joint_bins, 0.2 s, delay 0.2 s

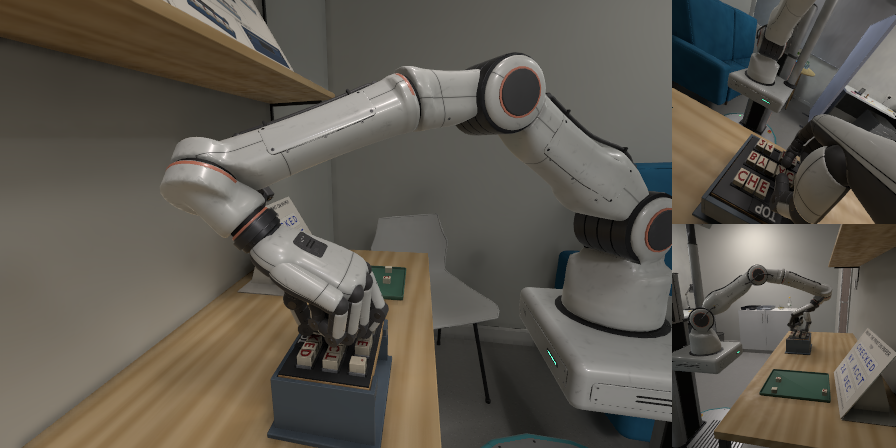R joints -28 48 61 -46 145 154, 523 258 101, -6 -17 -98, -100 1 6, 5, tips 25 48 154, 25 83 157, 9 64 89, -15 61 79, -31 60 72. Torso joints 440. Base. Camera 418 679 379, 24 -94 -24, -97 -24 -3

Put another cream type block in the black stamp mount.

136 117 141 154 109 126 10 128 129 128 128 126 128 128 127 134 128 126 134 129 126 132 128 128 128 128
